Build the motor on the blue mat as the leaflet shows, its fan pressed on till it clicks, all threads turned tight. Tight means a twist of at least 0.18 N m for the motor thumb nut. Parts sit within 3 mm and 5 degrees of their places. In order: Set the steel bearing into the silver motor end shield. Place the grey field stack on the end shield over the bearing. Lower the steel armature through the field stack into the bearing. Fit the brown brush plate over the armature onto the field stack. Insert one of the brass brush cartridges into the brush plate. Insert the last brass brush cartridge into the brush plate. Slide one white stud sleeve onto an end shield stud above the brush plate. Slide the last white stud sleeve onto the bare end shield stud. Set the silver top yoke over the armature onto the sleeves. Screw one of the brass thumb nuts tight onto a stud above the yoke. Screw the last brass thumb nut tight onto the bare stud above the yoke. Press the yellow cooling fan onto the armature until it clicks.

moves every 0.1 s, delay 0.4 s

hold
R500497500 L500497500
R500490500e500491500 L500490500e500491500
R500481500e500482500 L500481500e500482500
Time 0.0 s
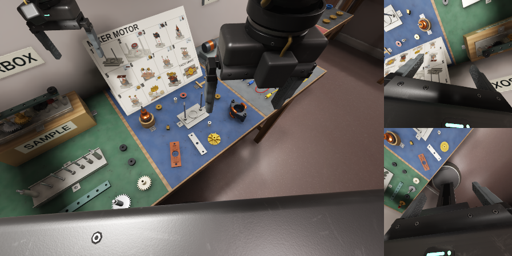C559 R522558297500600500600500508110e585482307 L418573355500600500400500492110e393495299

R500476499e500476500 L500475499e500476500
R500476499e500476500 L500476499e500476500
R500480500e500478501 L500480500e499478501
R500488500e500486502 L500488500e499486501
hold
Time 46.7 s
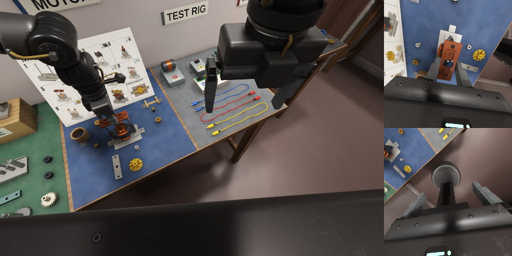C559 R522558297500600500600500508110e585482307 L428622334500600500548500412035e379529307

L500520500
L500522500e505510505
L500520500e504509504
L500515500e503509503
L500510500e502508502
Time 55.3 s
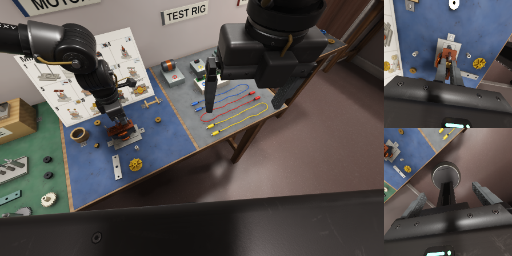C559 R522558297500600500600500508110e585482307 L434630337500600500548500412011e387530313

L500505500
L500505500
L500504500
hold
hold
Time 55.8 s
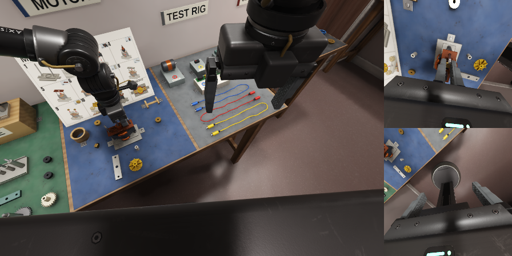C559 R522558297500600500600500508110e585482307 L434632337500600500548500412011e387532313

hold
L500500500500500500516
hold
hold
hold
L499494499500498500500
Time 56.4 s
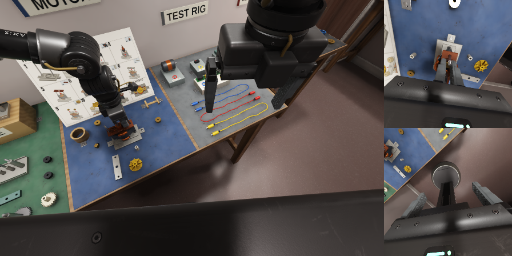C559 R522558297500600500600500508110e585482307 L434634337500600500548500412011e387533313

L498485499500496500500
L493472497500490500500
L485461493500483500500e484471482
L473461488500477500500e476473475
L460471482500474500500
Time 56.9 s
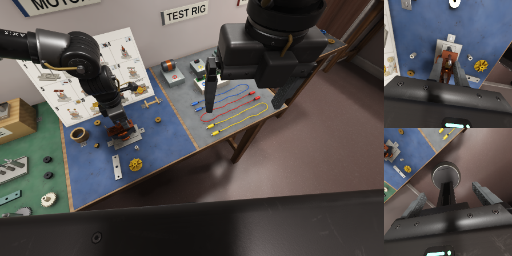C559 R522558297500600500600500508110e585482307 L434634337500600500548500412027e387533313

L455493479500473500500
L455517480500473500500
L461536484499473501500
L469547487499474501500
L476548490500475501500
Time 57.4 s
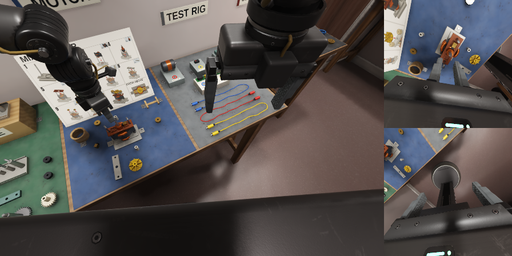C559 R522558297500600500600500508110e585482307 L423618333500600500572500431027e376522303

L480545491500478500500e485538490
L484535492501483500500
L488526494501490500500
L493514497501496500500
hold
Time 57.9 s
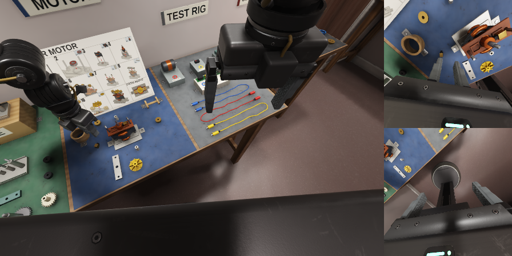C559 R522558297500600500600500508110e585482307 L406634324500600500596500471027e363535293

L500501500
hold
hold
L500509500
L500517501500499500500
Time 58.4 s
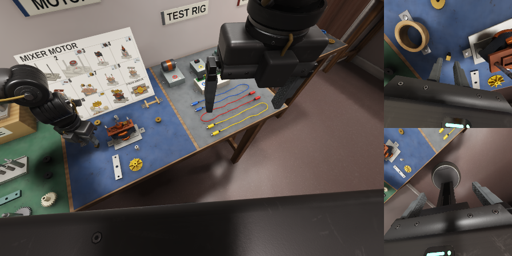C559 R522557297500600500600500508110e586482307 L400646322500600500599500487027e359545290

L501520501
L501517501
L500510500
hold
hold
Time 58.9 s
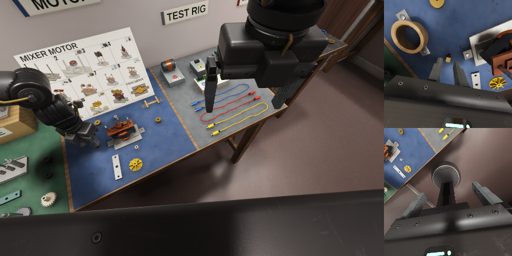C559 R522558297500600500600500508110e585482307 L400649322500600500599500488027e360547291

L500500500
hold
L500500500500500500481
hold
hold
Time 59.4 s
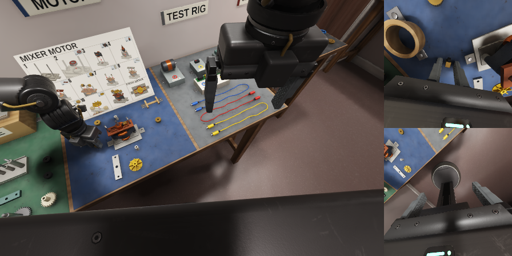C559 R522558297500600500600500508110e585482307 L400654322500600500599500488027e360550292

hold
hold
hold
L501495500500501500500
L502487501500503500500
L506474502500507500500
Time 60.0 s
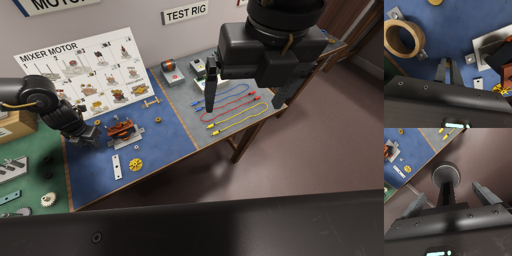C559 R522558297500600500600500508110e585482307 L400654322500600500599500488011e360550292

L511463504499513500500
L516455506499517500500e507469506
L520452508500519500500e511466508
L522451508500519501500
L523450509500520500500
L523451509499520500500
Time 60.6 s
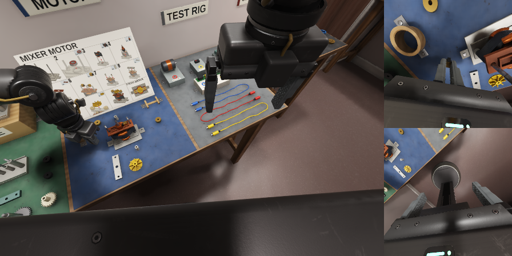C559 R522558297500600500600500508110e586482307 L403644323500600500598500478011e361544292

L523451509499520500500
L523458508500519500500e519469507
L525470509500519500500e522471509
L520495508500520500500e519487512
L511525505500520500500e511510514
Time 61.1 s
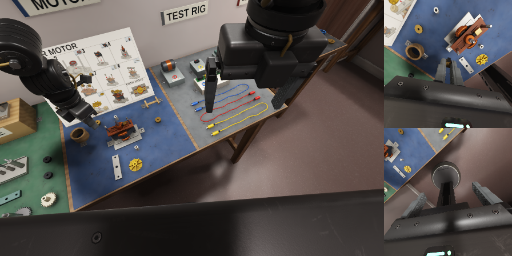C559 R522558297500600500600500508110e585482307 L413620327500600500585500447011e367528296

L503543501500518500500
L499545500500515500500
L499536500500511499500
L500525500501506499500
L501514499501503500500
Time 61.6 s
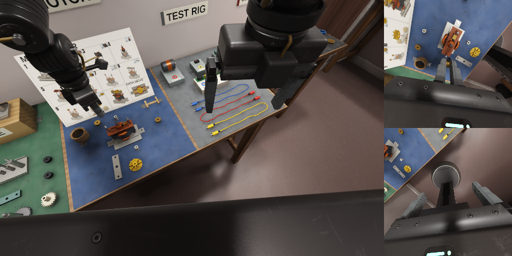C559 R522558297500600500600500508110e585482307 L423612331499600500562500421011e375520301

hold
L500501500
hold
hold
hold
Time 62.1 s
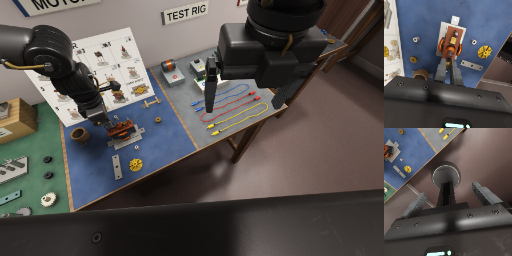C559 R522558297500600500600500508110e585482307 L423628331500600500548500412011e376530305

L500502499
L500504499
L500505500
L500505500
L500505500
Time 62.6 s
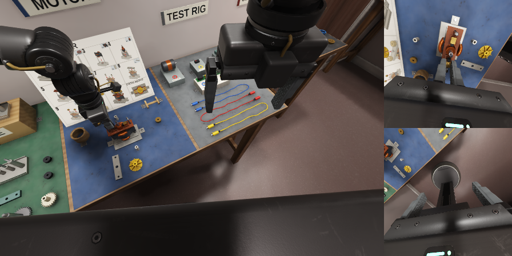C559 R522558297500600500600500508110e585482307 L423628331500600500547500412011e376531305

L500505500
L500505500
L501505500
L501506500
L500505500
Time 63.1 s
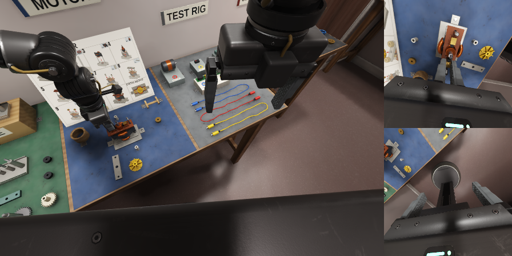C559 R522558297500600500600500508110e585482307 L423631331500600500547500412011e376532305

L500503500
hold
hold
L500500500500500500517
hold
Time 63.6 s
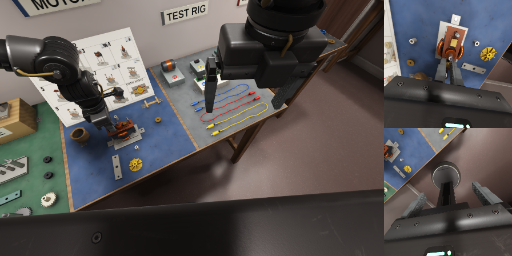C559 R522558297500600500600500508110e585482307 L423634331500600500547500412011e376534306

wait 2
L500495500
L500487500
L498474504
L496463510e500473493
L491462520
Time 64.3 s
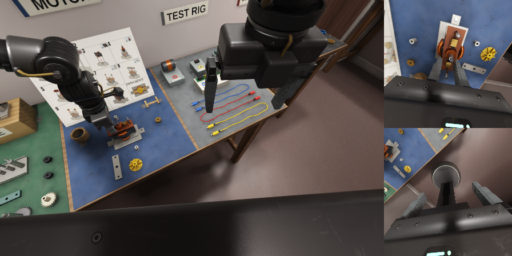C559 R522558297500600500600500508110e585482307 L423634331500600500547501412028e376534306

L487471532
L484492538499500500500
L484517537
L486537530
L489547523
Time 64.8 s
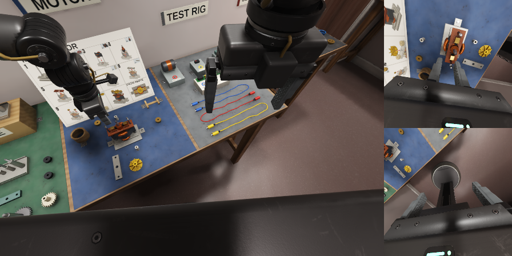C559 R522558297500600500600500508110e585482307 L421621335500600501547501412028e376526304

L492548518
L494543514
L495534511
L496524508
L498514505
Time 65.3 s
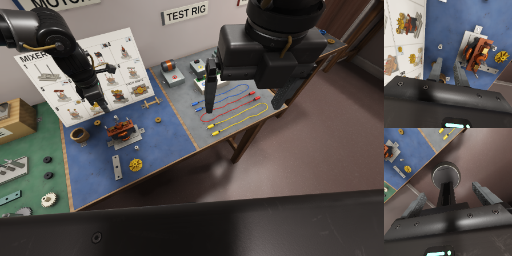C559 R522558297500600500600500508110e585482307 L414629351500600499547499412028e380532309

hold
hold
hold
hold
L500509500
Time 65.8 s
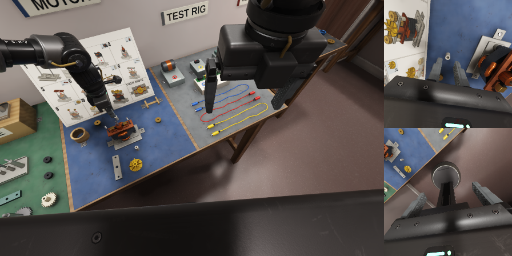C559 R522558297500600500600500508110e585482307 L411645357500600500547500412028e384543313

L500517500e504508503
L500521500
L500517500
L500511500
hold
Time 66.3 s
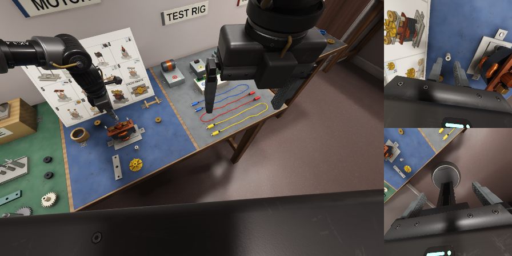C559 R522558297500600500600500508110e585482307 L411646357500600500547500412028e384544313

L500500500
hold
hold
L500500500500500500481
hold
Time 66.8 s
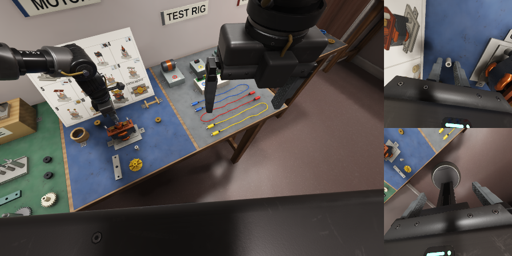C559 R522558297500600500600500508110e585482307 L411653357500600500547500412028e386548314

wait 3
L500500500500500500497
L500495499500500500497
L501486497500500500497
L502475492500500500505
L504465485
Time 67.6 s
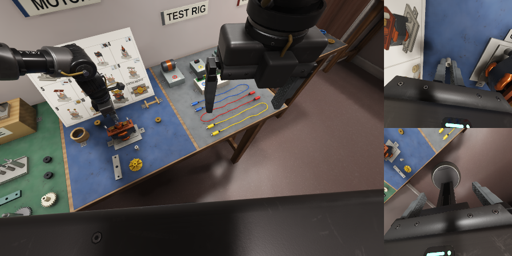C559 R522558297500600500600500508110e585482307 L411653357500600500547500412012e385548314

L506459477
L507456472
L507456468
L508457466
L508464466e489474484
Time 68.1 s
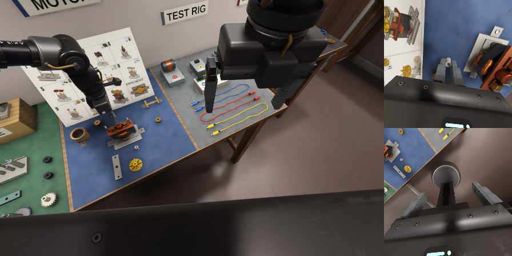C559 R522558297500600500600500508110e585482307 L412642353500600500547500412012e382542311

L508475466
L507487469
L506497476
L504501486
L502502494
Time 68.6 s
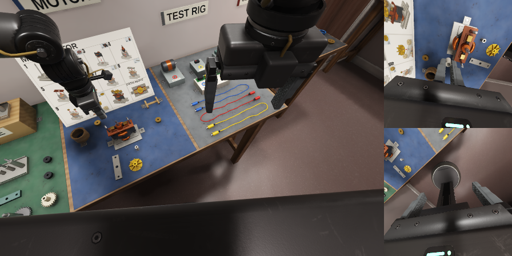C559 R522558297500600500600500508110e585482307 L416622337500600501547501412012e374528303

hold
hold
hold
L500502500500500501500
L500505500499500502500
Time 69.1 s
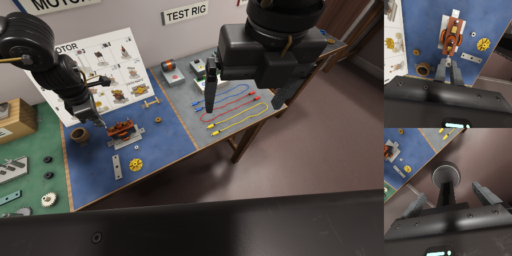C559 R522558297500600500600500508110e585482307 L419621329500600500547500412012e372526300

L500507500
L501510500
L500514500
L499519499
L499519500
L500518500
